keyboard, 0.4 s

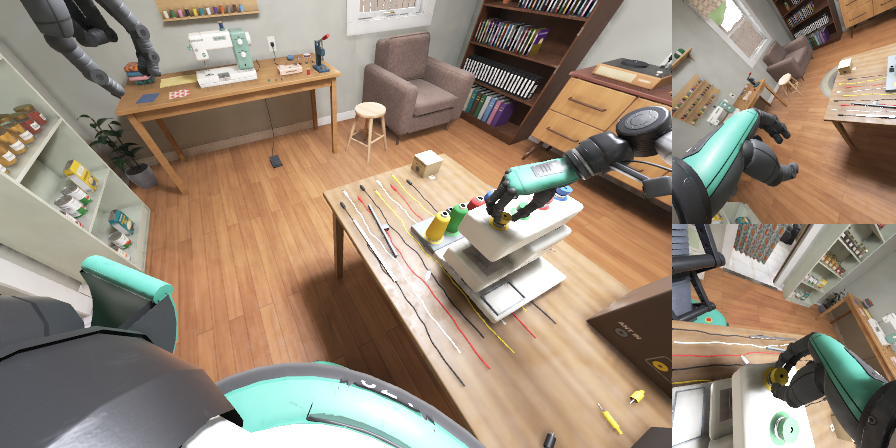R 372 380 334, 1 100 0, -98 0 18, 21, tips 15 25 124, 24 61 125, 7 62 126, -10 40 62, -21 39 56. L -272 98 339, 5 99 13, -34 13 -93, 40, tips 15 -19 125, 24 -74 126, 6 -74 125, -10 -40 66, -21 -40 59. Base. Head 20 48. Camera 645, -1 77 64, 100 2 0

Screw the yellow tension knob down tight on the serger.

R> d1 w1 e43 j1 x15 thumb 0 3 -1 index 0 -1 -1 middle 0 -1 -1 ring 0 0 -3 little -1 0 -3
